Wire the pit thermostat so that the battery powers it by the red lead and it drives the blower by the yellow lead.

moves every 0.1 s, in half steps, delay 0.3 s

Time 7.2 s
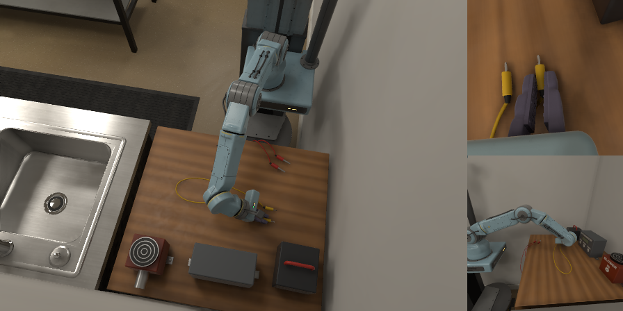C565 R534779318580556480476500403009e511711398

R453464498500534500500
R431474500500536500500
R416486503500536500500
R407492504500536500500
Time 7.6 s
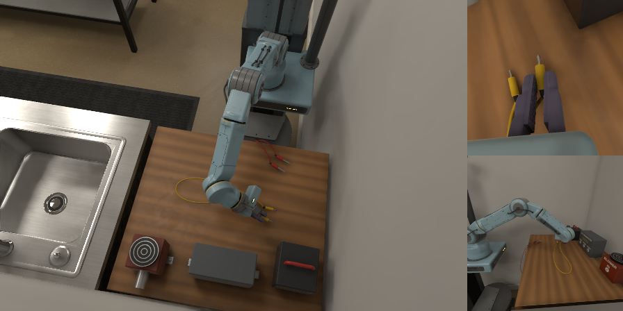C565 R531771317576556467460500408009e512702402

R401492504499538501500
R404494504499536501500
R404496504500536500500
R398494504500538500500
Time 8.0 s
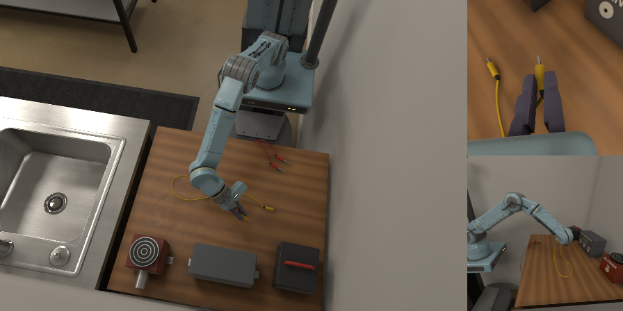C565 R513768317563556447436500423009e508695408

R402494505500536500500
R402494505500536500500
R399494505499536501500
R399494505499538501500
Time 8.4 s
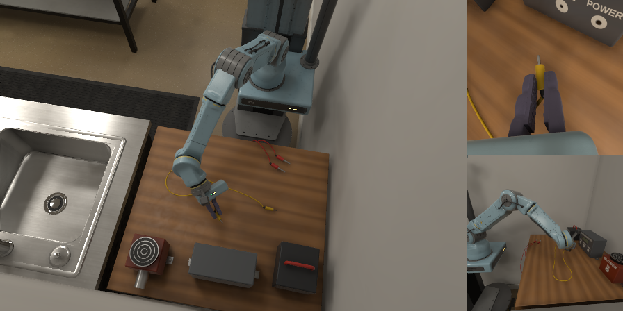C565 R489766318544556430415500447009e503693412

R399494505500538500500
R404494504500536500500
R405496503500536500500
R415502493500536500500
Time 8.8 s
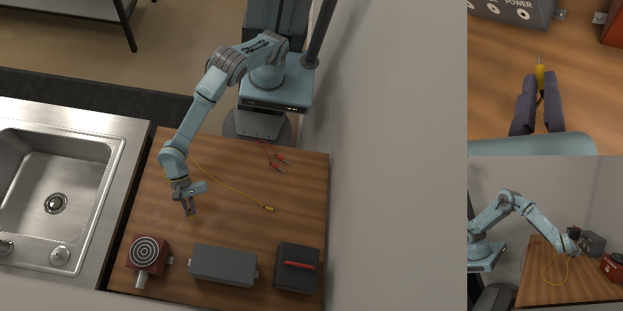C565 R467765319523556420404500473009e499693414

R434508480500534500500
R458514468499528501500
R475518463500524503500
R488516467501518501500
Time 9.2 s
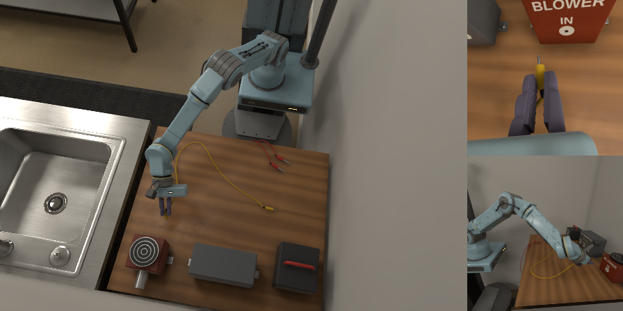C565 R447765318501556417400500499009e496697413

R495510477500510500500
R499506490
hold
R504500499500500500500
